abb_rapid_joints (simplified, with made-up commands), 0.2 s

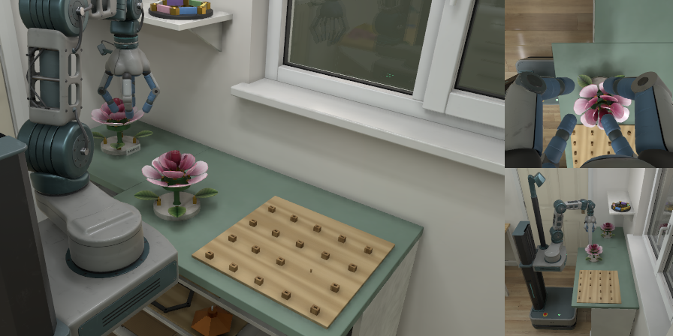R joints -82 58 5 99 -2 76 70, 398 306 291, -1 0 -100, 71 -71 -1, 60, tips 0 -40 157, 40 0 158, 0 39 157, -39 0 157. Torso joints 579. Base. Camera -416 -664 771, 73 51 -47, 59 -81 4
MoveAbsJ [-81.5,57.9,5.2,99.1,-1.8,76.2,70.3], v10, fine, tool0;
g_MoveTo 60.0;
Set_thumb [0.0,-39.5,157.3];
Set_index [39.8,0.0,157.7];
Set_middle [0.0,39.5,157.2];
Set_ring [-39.2,0.0,157.3];
Set_torso [578.8];
Set_base [0.0,0.0,0.0];

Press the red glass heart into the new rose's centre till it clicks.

Stop;
